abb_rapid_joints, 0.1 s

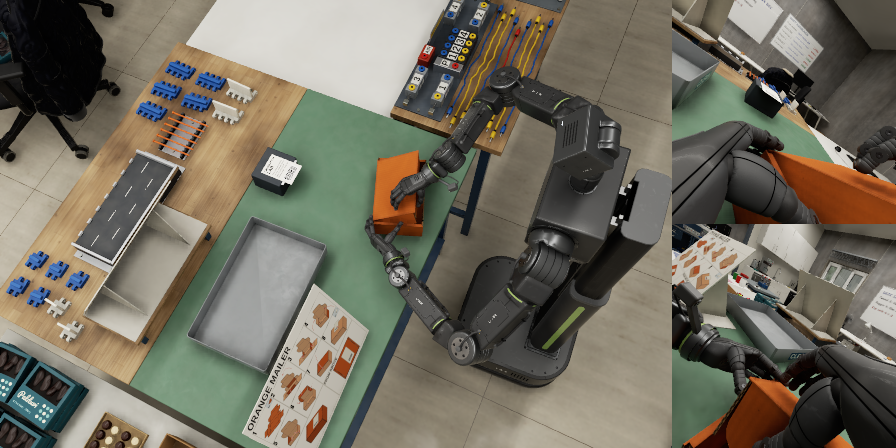R joints 63 34 -86 114 29 -44 64, 475 49 132, 7 37 -93, 79 55 28, 61, tips 12 2 105, 18 76 105, 4 76 105, -11 75 102, -23 78 91. L joints 18 43 -46 92 -25 12 151, 524 101 78, 12 -98 -17, -99 -12 1, 81, tips 18 6 104, 18 -89 104, 3 -90 105, -11 -90 102, -24 -88 86. Torso joints 783. Base. Camera 213 857 1853, 23 -35 -91, -92 -39 -8
T_ROB_R: MoveAbsJ [63.2,34.2,-85.7,114.0,29.4,-43.8,63.6], vmax, fine, tool0;
T_ROB_R: g_MoveTo 60.9;
T_ROB_R: Set_thumb [12.3,2.2,104.6];
T_ROB_R: Set_index [17.7,75.7,105.1];
T_ROB_R: Set_middle [3.6,75.7,105.0];
T_ROB_R: Set_ring [-10.6,75.5,101.8];
T_ROB_R: Set_little [-23.4,77.8,90.7];
T_ROB_L: MoveAbsJ [18.1,42.9,-45.6,92.0,-25.2,12.5,151.1], vmax, fine, tool0;
T_ROB_L: g_MoveTo 80.6;
T_ROB_L: Set_thumb [18.4,6.1,103.6];
T_ROB_L: Set_index [17.9,-88.9,104.2];
T_ROB_L: Set_middle [3.4,-90.3,104.9];
T_ROB_L: Set_ring [-10.6,-89.8,102.2];
T_ROB_L: Set_little [-24.0,-88.1,85.7];
Set_torso [783.0];
Set_base [0.0,0.0,0.0];

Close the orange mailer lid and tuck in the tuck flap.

T_ROB_R: MoveAbsJ [64.9,32.6,-87.0,111.0,33.9,-44.2,61.7], vmax, fine, tool0;
T_ROB_R: g_MoveTo 45.7;
T_ROB_R: Set_thumb [8.6,9.2,104.7];
T_ROB_R: Set_index [17.6,75.8,105.0];
T_ROB_R: Set_middle [3.7,75.7,104.8];
T_ROB_R: Set_ring [-10.5,75.2,101.9];
T_ROB_R: Set_little [-23.5,77.8,90.9];
T_ROB_L: MoveAbsJ [17.7,42.4,-45.2,91.8,-25.4,12.6,150.5], vmax, fine, tool0;
T_ROB_L: g_MoveTo 80.4;
T_ROB_L: Set_thumb [10.1,6.8,102.3];
T_ROB_L: Set_index [17.9,-88.9,104.1];
T_ROB_L: Set_middle [3.6,-89.4,105.0];
T_ROB_L: Set_ring [-10.3,-89.4,102.5];
